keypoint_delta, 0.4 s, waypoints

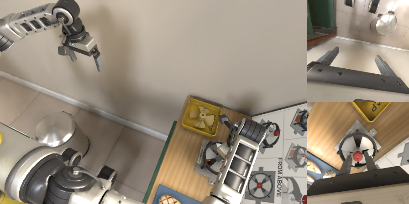R 269 661 200, 0 100 0, 83 0 56, 37. L -245 523 512, 0 100 0, -91 0 41, 110. Base. Camera 749, 2 84 54, 100 -2 0

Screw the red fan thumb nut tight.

R500500500545500475457499525 L500500501 B500500500
